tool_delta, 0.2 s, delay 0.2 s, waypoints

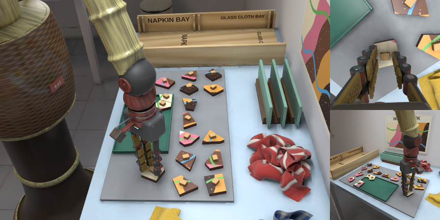R -98 723 655, 0 100 0, 75 -1 -66, 26. Camera 768, -6 64 77, 100 9 0

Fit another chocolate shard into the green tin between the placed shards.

R500499501501500501489
